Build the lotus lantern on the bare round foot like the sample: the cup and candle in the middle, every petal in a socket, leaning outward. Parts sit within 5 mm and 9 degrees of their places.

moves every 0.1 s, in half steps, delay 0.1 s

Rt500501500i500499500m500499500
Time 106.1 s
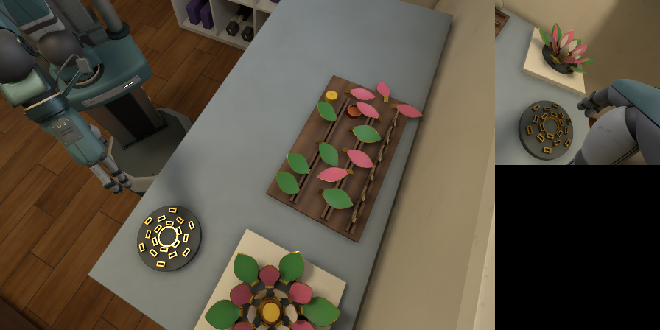C567 R424615302500600500554500416096t515488623i521606624m504606625e358546397

R494502505497490508500t500512501i500488501m500488500
R483506511495474521500t500511501i500487501
R470510520493452535500t500514501i500487501m500488500
R457512526492432549500t500512500i500488500m500488500
R452510529492418554500t500513500i500489500m500488500
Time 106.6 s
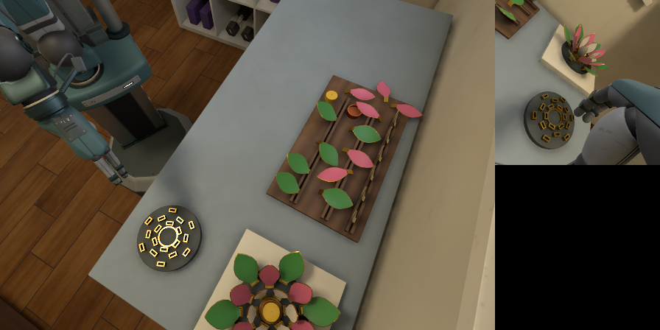C567 R419617305482598494573509432076t515501624i521591626m504594625e358546398

R451506527492412554500t500512500i500490500m500488500
R453504526495408552500t500512500i500489500m500488500
R456502523498408548500t500510500i500488500m500488500
R459500521499406546500t500509500i500488500m500488500
R463498519501404542500t500509500i500488500m500488500
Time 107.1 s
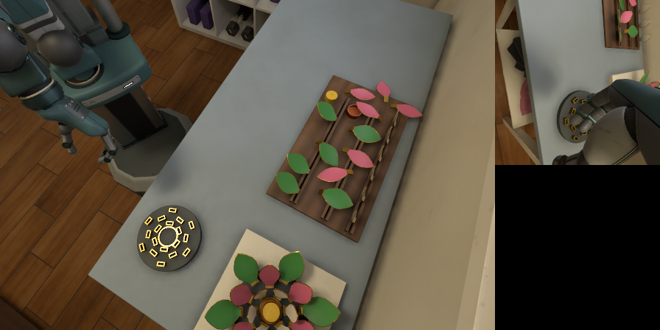C567 R406618310458581460589546502040t515519624i521573626m504575625e356546401

R468498521502402539500t500510500i500494500m500495500
R473498521505400536500t500505500i500495500m500494500
R477500521508400532500t500504500
R480502522510400529500t500503499i500495499m500498499
R486506525512402523500t501514496i500490497m500495498
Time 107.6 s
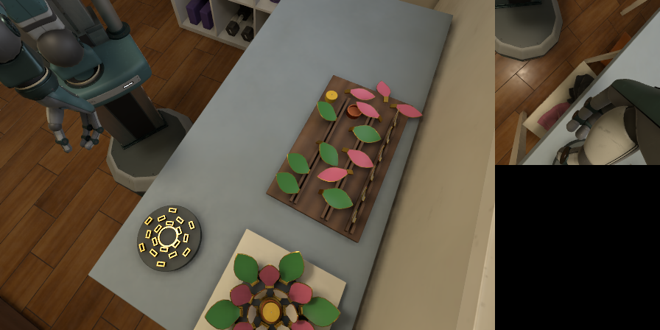C567 R400617315484573433536567565021t515528625i521564626m504564626e354546404

R490510528513402520500t500502500i500500499m500499500
R493516526512418514500i500503501m500500501
R495522521512440510500
R497520513507464505500m500501500
hold
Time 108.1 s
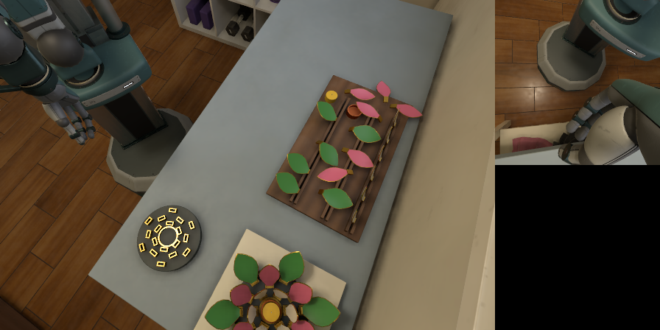C567 R399621322520580443474561575017t515531624i521563626m504563626e353546406

hold
hold
R500498500
R500490500e500490500
R500478500e502476499
R500468500e502464499
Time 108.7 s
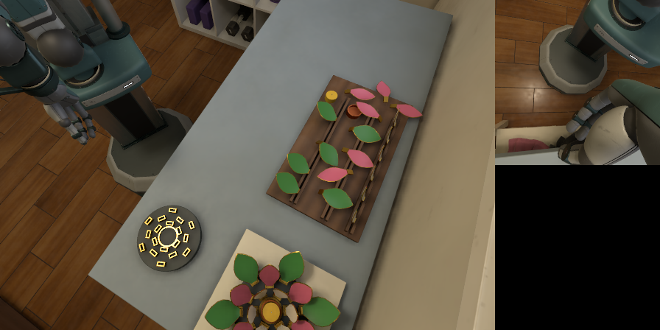C567 R399621322522580444471560575017t515531624i521563626m504563625e353545405

R500458500e500458500
R500450500e500456500
R500444500e498456501
R500450500e500458500
R500456500e500458500
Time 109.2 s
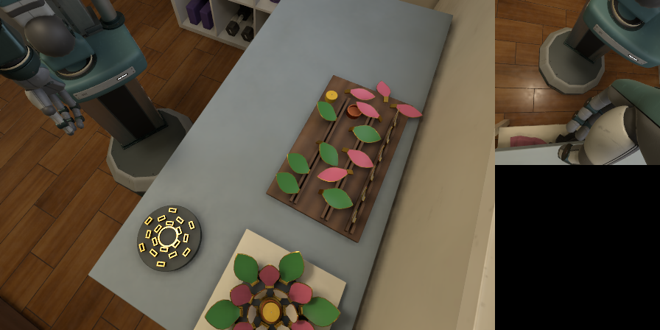C567 R399609322522580444471560575017t515531624i521563626m504563625e353534406

R500458500e502458499
R500458500e500458500
R500460500e502458499
R500458500e500458500
R500460500e502458499
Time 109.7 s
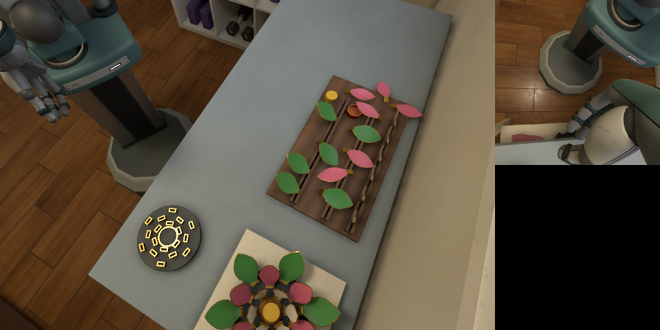C567 R399598322522580444472560574017t515531624i521563626m504563625e353523406

R500458500e500458500
R500458500e500458500
R500458500e500458500
R500458500e500458500
R500460500e502458499
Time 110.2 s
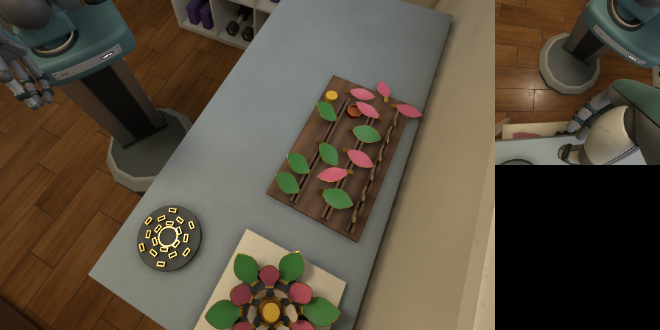C567 R399586322522580444472560574017t515531624i521563626m504563625e353512406

R500460500e502458499
R499458498e500458500
R499458498e500458500
R500460500e500458500
R500466500e502458499
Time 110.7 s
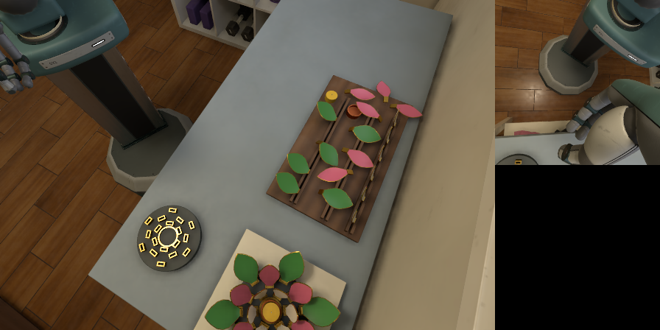C567 R399575322522580444472560574017t515531624i521563626m504563625e353501406

R500474500e501462497
R500486500e502478499
hold
hold
hold
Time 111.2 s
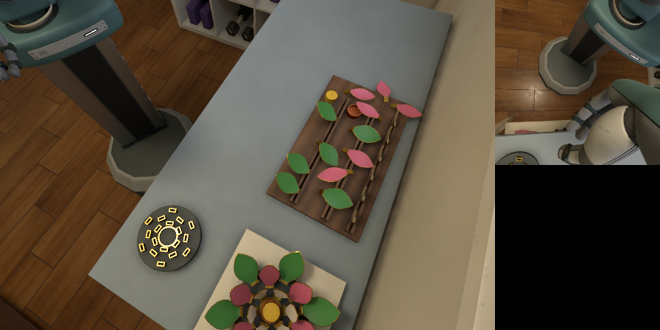C567 R399570322522580444472560575017t515531624i521563626m504563625e353493405

hold
hold
B504500507
B511500519
B519501535
R504500498 B526501548
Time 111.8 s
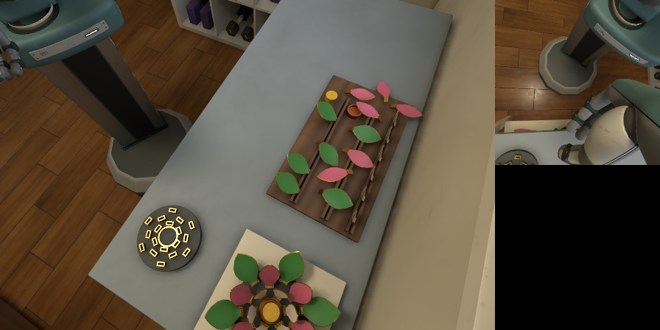C567 R402570322523580444470561574017t515531624i521563626m504563625e354494404

B533502559
R503500501 B537502567
B540503573
B541503574
B541503573
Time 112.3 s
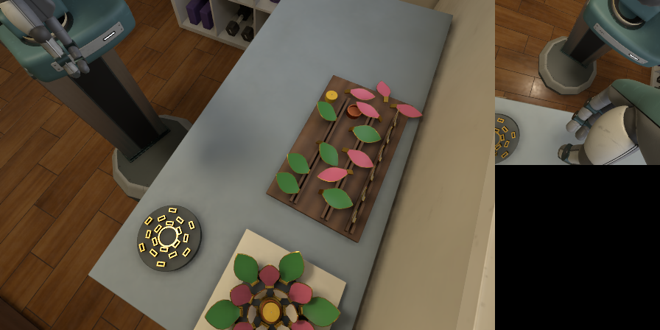C567 R433570323535580451454560565017t515531624i521563626m504563625e368494393

B538502568
B534502560
B528502550
B521501538
R497498499 B513501523
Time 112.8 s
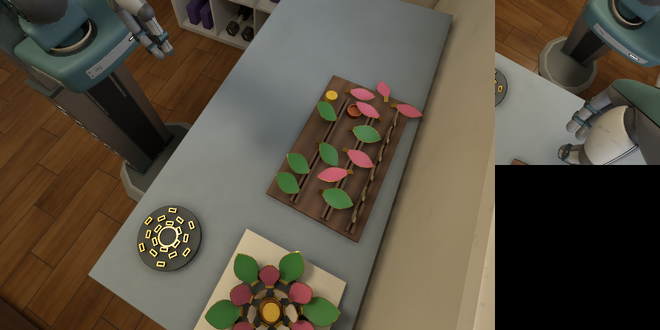C567 R465570332545580460440560553017t515531624i521563626m504563625e385494384

hold
hold
hold
R499500498
hold
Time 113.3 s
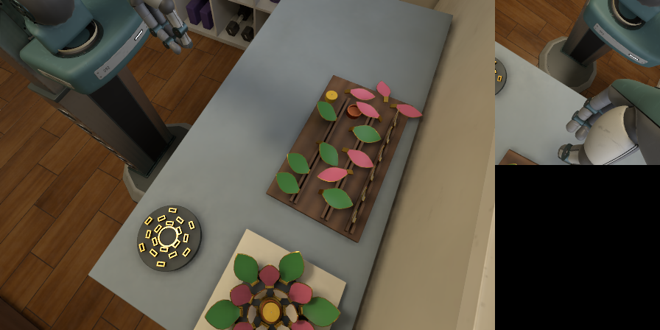C567 R470569334547580462438560550017t515531624i521563626m504563625e388494383

hold
hold
R523502488 B500500500
R548508475
R576524459
